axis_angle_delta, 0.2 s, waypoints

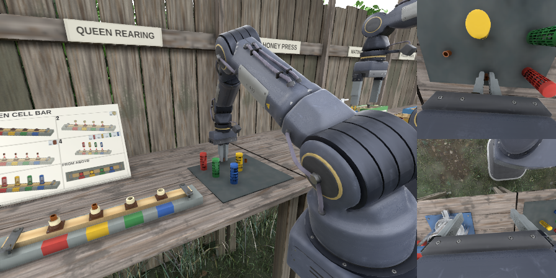R 279 -282 265, 0 0 -100, 0 100 0, 110. L 593 88 23, 0 0 -100, 1 100 0, 11. Base. Camera -71 500 339, 85 -44 -28, -47 -88 -3

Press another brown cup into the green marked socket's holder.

right position: 0.0 0.1 0.0; rotation: -0.36 -0.93 0.00 0.1
left position: -0.8 2.7 6.0; rotation: -0.34 0.19 -0.92 0.4; gripper: 0.7
base: 0.0 0.0 0.0
